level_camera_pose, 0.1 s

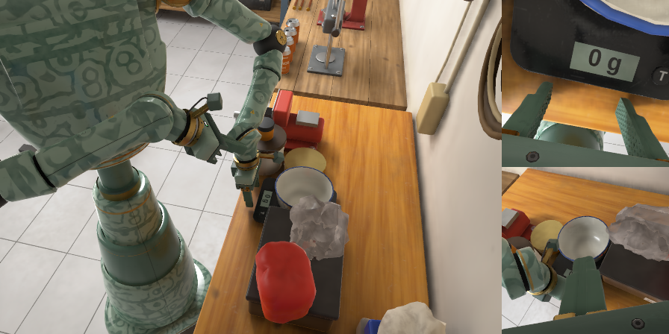R -17 559 601, 73 62 29, 38 -1 -92, 0. L 14 856 729, 13 99 -3, -23 0 -97, 68. Camera 878, 1 72 70, 100 -1 0
R496640400573562529538499408000 L504714432513599497477500403068

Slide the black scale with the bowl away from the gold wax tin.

L506715432513599497477500403068
